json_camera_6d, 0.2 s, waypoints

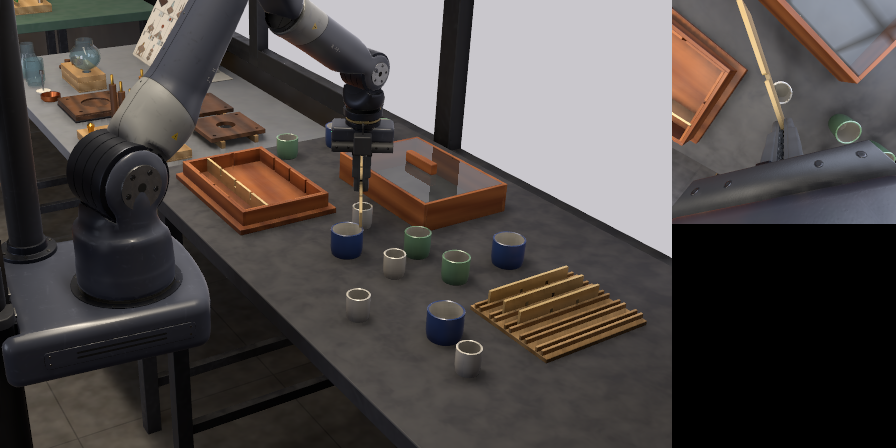R 46 -75 1707, -2 88 48, 100 3 -2, 4. Base. Camera 790, 3 -90 -44
{"arm": {"position": [0.046, -0.075, 1.707], "rotation": [0.028, -0.481, 0.876, 0.999, 0.027, -0.017], "gripper": 0.004}, "base": [0.000, 0.000, 0.000]}

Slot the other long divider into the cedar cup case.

{"arm": {"position": [-0.063, -0.121, 1.795], "rotation": [-0.289, -0.469, 0.835, 0.957, -0.107, 0.271], "gripper": 0.000}, "base": [0.000, 0.000, 0.000]}
